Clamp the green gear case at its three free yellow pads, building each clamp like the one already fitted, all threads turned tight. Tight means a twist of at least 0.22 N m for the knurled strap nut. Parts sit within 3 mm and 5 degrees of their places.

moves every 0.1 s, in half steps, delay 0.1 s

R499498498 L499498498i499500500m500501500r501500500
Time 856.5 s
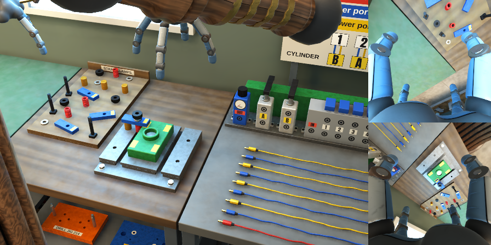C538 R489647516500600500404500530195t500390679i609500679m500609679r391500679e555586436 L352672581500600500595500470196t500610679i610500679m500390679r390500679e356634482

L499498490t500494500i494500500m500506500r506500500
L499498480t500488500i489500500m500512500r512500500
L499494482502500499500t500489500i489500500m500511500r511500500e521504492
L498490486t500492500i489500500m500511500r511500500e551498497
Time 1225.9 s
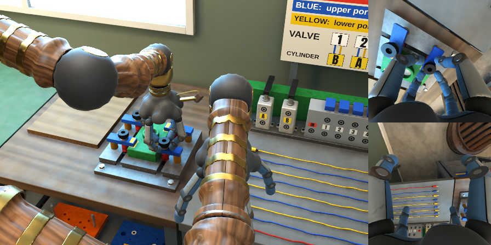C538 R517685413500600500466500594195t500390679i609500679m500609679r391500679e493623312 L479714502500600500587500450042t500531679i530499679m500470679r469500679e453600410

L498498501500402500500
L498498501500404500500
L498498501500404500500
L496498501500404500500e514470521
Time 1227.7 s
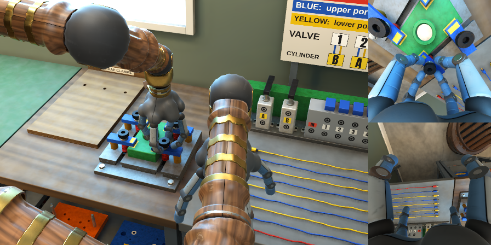C538 R517685413500600500466500594195t500390679i609500679m500609679r391500679e493624312 L479714501500600500535500594042t500531679i530499679m500470679r469500679e459584418

hold
Lt500496500i496501500m500505500r505500500
L498498501500502500500
L498498501500504500500t500495500i495500500m500505500r505500500
L497500503500508500500t500495500i495500500m500505500r505500500
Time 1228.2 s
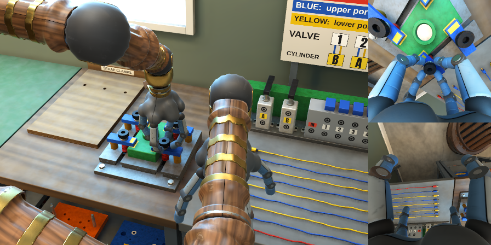C538 R517685413500600500466500594195t500390679i609500679m500609679r391500679e493624312 L479714501500600500535500594036t500528679i528500679m500473679r473500679e459584418

L497500503500520500500t500495500i495500500m500505500r505500500
L496500501499534498500t500497498i495500497m500505497r505500497
L496500501499556498500t500490494i485500491m501517491r516499491
L496500501500576500500t500483490i475501485m501526484r526499484
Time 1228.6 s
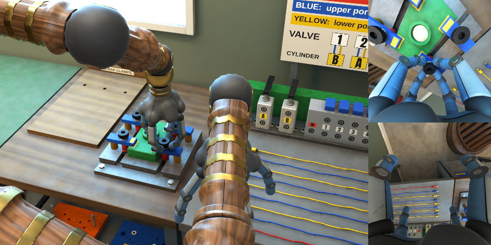C538 R517685413500600500466500594195t500390679i609500679m500609679r391500679e493624312 L479714502500600500549499587031t500525679i525499679m499475680r475501680e459585417

L498498501500584500500t500481489i473501484m501528483r528499483
L498498501500584500500e494524493
L498498501500584500500r527498484
L496498501500584500500
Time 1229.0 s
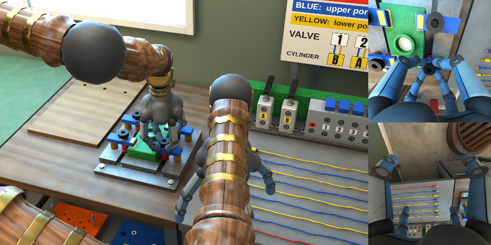C538 R517685413500600500466500594195t500390679i609500679m500609679r391500679e493624312 L479715502500600500590500544028t500524678i523499678m499477678r476501678e457591414

L496498501500584500500m502527483
L496498501500578500500e492526494
L498498501499548498500
hold
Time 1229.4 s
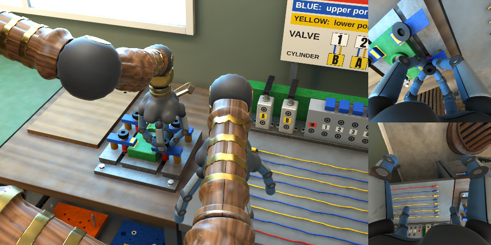C538 R517685413500600500466500594195t500390679i609500679m500609679r391500679e493624312 L479715501500600500599500483028t500524678i523499678m499477678r476501678e454597411

L497498503500502500500
hold
hold
Li475503485m503527484r527497483
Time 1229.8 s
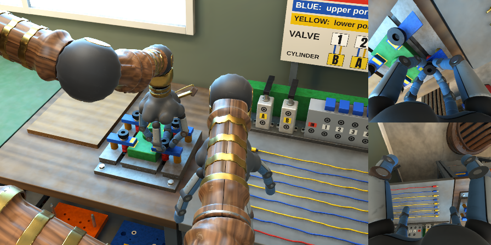C538 R517685413500600500466500594195t500390679i609500679m500609679r391500679e493624312 L479715502500600500597500476027t500524678i523499678m499477678r476501678e454597411

L496500501500498500500
L496500501500488500500
L498500501500472500500
L498494501500474500500
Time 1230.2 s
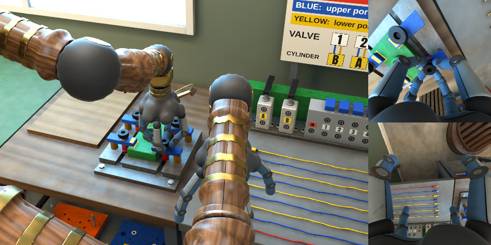C538 R517685413500600500466500594195t500390679i609500679m500609679r391500679e493624312 L479715502500600500598500483028t500524678i524500678m500477678r477500678e454597411

L496488501500488500500
L496486501500510500500
L498486501500534500500
L498486501499548498500e498510501
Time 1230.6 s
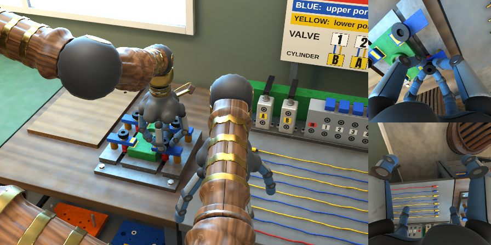C538 R518685413500600500466500594195t500390679i609500679m500609679r391500679e493624312 L479714501500600500599500484028t500524678i524500678m500477678r477500678e455596411

L496486501499550498500e498510501
L497486503500550500500i473500484m500527483r527500484e498510499
L499486502500550500500
L498486501500550500500
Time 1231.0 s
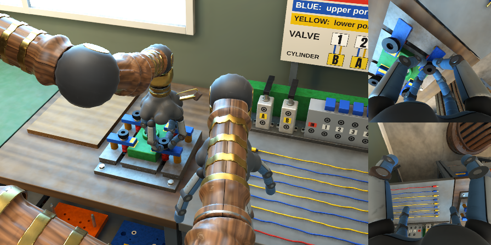C538 R517685413500600500466500594195t500390679i609500679m500609679r391500679e493624312 L479714502500600500586500449028t500524678i524499678m499477678r477501678e453599410

L496486501499550498500
L496486501499550498500
L498486501500550500500e496514499
L498486501500550500500e496514501
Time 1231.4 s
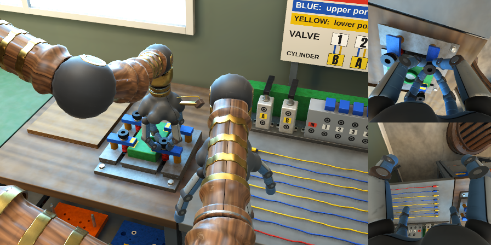C538 R517685413500600500466500594195t500390679i609500679m500609679r391500679e493624312 L479714502500600500560500420028t500524678i523499678m499477678r476501678e451604409

L496486501500550500500e496514499
L496486501500550500500e496514499
L496486501500550500500
L496486501499550498500
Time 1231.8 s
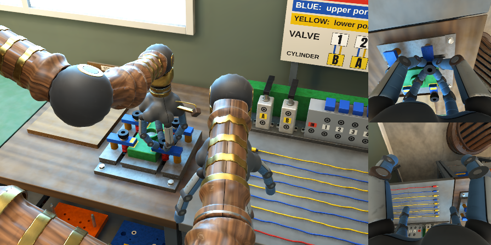C538 R517685413500600500466500594195t500390679i609500679m500609679r391500679e493624312 L479714502500600500526500403028t500524678i523499678m499477678r476501678e450608408

L496486501499550498500
L496486501500550500500
L496486501500550500500e496512501
L496486501500550500500
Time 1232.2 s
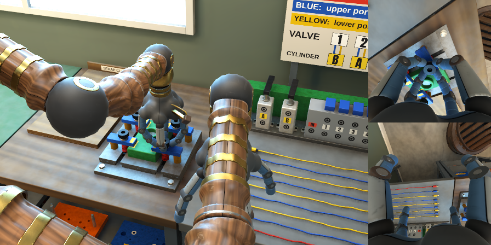C538 R517685413500600500466500594195t500390679i609500679m500609679r391500679e493624312 L479714502500600500488500401028t500524678i523499678m499477678r476501678e447613406

L496486501500550500500
L496486501499554498500
L496486501499562498500
L496486501500566500500e490526503
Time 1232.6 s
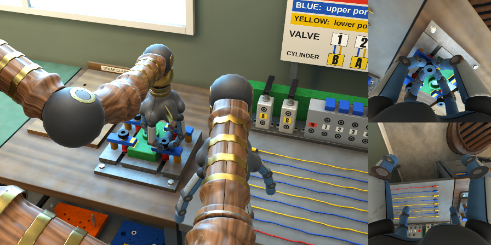C538 R517685413500600500466500594195t500390679i609500679m500609679r391500679e493624312 L479714502500600500449500414028t500524678i523499678m498477678r476502678e445618406

L496486501500568500500e490524503
L496486501500568500500e489528505
L496486501500568500500e487530506
L496486501499568498500e485530506
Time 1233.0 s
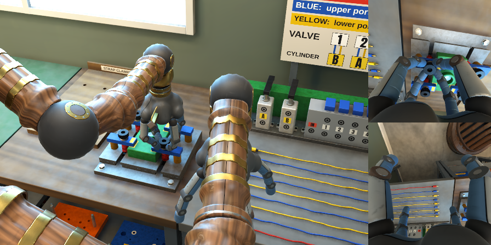C538 R517685413500600500466500594195t500390679i609500679m500609679r391500679e493624312 L479714501500600500414500450027t500523678i523497678m497477678r476503678e441625406

L496486501499568498500e486532508
L497490503500560500500e487530507
L497492503500548500500e490524509
L497496503499542498500e490522509
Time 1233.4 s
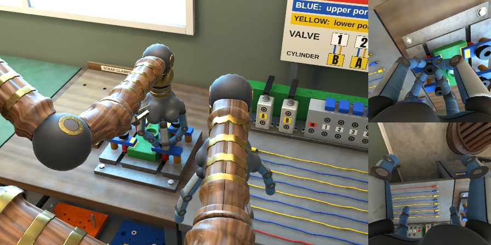C538 R517685413500600500466500594195t500390679i609500679m500609679r391500679e493624312 L479714501500600500400500494027t500523678i522495678m495477678r476504678e437633406

L497500503499540498500
L499500502500538500500
L498500501500538500500i475508484m508527484r526493484
L498500501500528500500i475510485m509526485r525490485
